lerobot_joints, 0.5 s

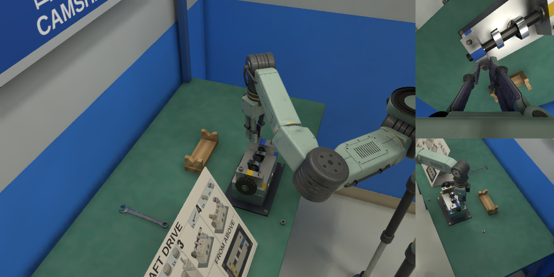R joints -63 99 74 118 74 100 154, 634 21 150, 0 0 -100, 52 85 0, 19. Torso joints 619. Base. Camera 418 909 945, 29 -68 -67, -93 -37 -3
{"j1.pos": -63.2, "j2.pos": 99.5, "j3.pos": 73.8, "j4.pos": 117.9, "j5.pos": 73.8, "j6.pos": 99.6, "j7.pos": 154.0, "grip.pos": 16, "t1.pos": 619.0, "forward.pos": 0.0, "left.pos": 0.0, "turn_left.pos": 0.0}

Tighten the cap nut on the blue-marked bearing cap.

{"j1.pos": -64.5, "j2.pos": 103.2, "j3.pos": 75.9, "j4.pos": 118.0, "j5.pos": 71.6, "j6.pos": 95.8, "j7.pos": 119.9, "grip.pos": 16, "t1.pos": 619.0, "forward.pos": 0.2, "left.pos": 0.0, "turn_left.pos": 0.0}
